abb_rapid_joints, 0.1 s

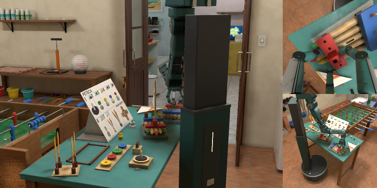R joints 26 20 81 -38 -94 -107, 424 -238 82, -4 3 -100, 25 97 2, 45, tips 0 -29 151, 33 19 153, -22 13 151. Torso joints 793. Base. Camera -1272 1100 668, 82 -52 -23, -54 -84 -1
MoveAbsJ [25.5,19.7,81.5,-38.4,-94.0,-107.2], vmax, fine, tool0;
g_MoveTo 45.1;
Set_thumb [0.0,-28.7,151.0];
Set_index [32.8,18.9,153.1];
Set_middle [-22.5,13.0,150.7];
Set_torso [793.0];
Set_base [0.0,0.0,0.0];

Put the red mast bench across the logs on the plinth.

MoveAbsJ [25.5,19.5,80.5,-38.4,-93.1,-106.5], vmax, fine, tool0;
g_MoveTo 30.4;
Set_thumb [0.0,-23.4,149.4];
Set_index [14.7,8.9,147.1];
Set_middle [-14.2,8.7,147.6];
